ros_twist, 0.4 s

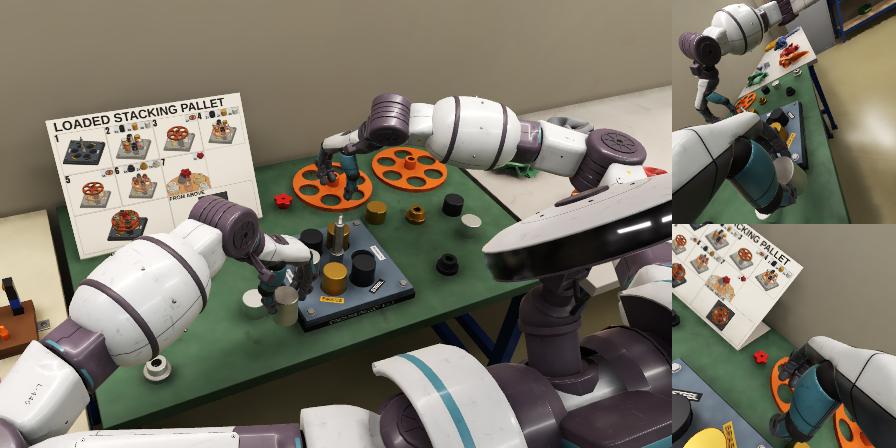R 846 -4 117, 0 0 -100, 96 26 0, 55, tips 21 20 153, 34 96 155, 9 95 154. L 547 224 111, 0 0 -100, -43 91 0, 40, tips 22 -29 153, 34 -89 154, 9 -90 154. Base. Camera -185 485 921, 70 -34 -63, -37 -92 8

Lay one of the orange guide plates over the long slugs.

right_twist: {linear: {x: 0.208, y: -0.072, z: -0.053}, angular: {x: 0.00, y: 0.00, z: 0.00}}
right_gripper: {position: 0.055}
right_thumb: {thumb_x: 0.000, thumb_y: 0.000, thumb_z: 0.000}
right_index: {index_x: 0.000, index_y: 0.000, index_z: 0.000}
right_middle: {middle_x: 0.000, middle_y: 0.000, middle_z: 0.000}
left_twist: {linear: {x: 0.046, y: -0.209, z: 0.081}, angular: {x: 0.01, y: 0.01, z: 0.05}}
left_gripper: {position: 0.026}
left_thumb: {thumb_x: 0.000, thumb_y: 0.000, thumb_z: 0.000}
left_index: {index_x: 0.000, index_y: 0.000, index_z: 0.000}
left_middle: {middle_x: 0.000, middle_y: 0.000, middle_z: 0.000}
cmd_vel: {linear: {x: 0.000, y: 0.000}, angular: {z: 0.000}}
